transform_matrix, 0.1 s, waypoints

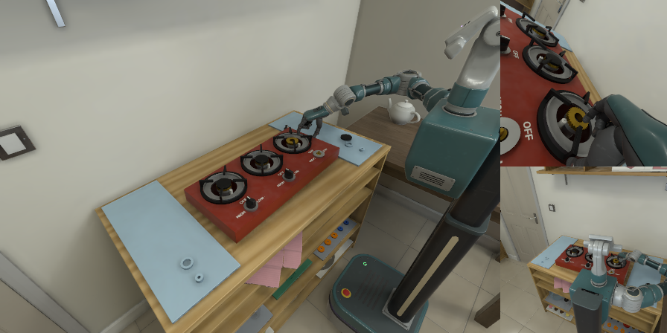R 535 -20 967, 16 16 -97, 70 68 23, 39, tips 15 10 124, 15 84 126, 6 44 74, -10 40 65, -22 40 58. Base. Camera 15 862 1558, 57 -55 -61, -72 -69 -4
matrix: -0.700 0.697 0.156 0.535 0.714 0.681 0.163 -0.020 0.007 0.226 -0.974 0.967; gripper: 0.039; thumb: 0.015 0.010 0.124; index: 0.015 0.084 0.126; middle: 0.006 0.044 0.074; ring: -0.010 0.040 0.065; little: -0.022 0.040 0.058
base: 0.000 0.000 0.000

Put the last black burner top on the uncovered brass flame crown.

matrix: -0.692 0.702 0.167 0.535 0.722 0.673 0.161 -0.020 0.000 0.232 -0.973 0.982; middle: 0.006 0.044 0.073; little: -0.022 0.040 0.059
